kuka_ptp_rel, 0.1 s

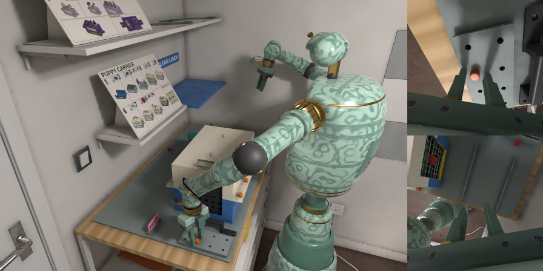R joints 91 44 -61 108 -133 129 147, 444 -182 1278, 16 19 -97, 77 -64 0, 31. L joints 55 92 -96 93 105 -63 14, 231 585 923, -13 2 -99, -10 -100 -1, 30. Torso joints 458. Base. Camera -286 1127 1728, 59 -67 -45, -76 -65 -1

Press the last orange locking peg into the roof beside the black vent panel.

L: PTP_REL {A1 -0.14, A2 -0.25, A3 -0.11, A4 -0.30, A5 -0.04, A6 0.30, A7 -0.14}
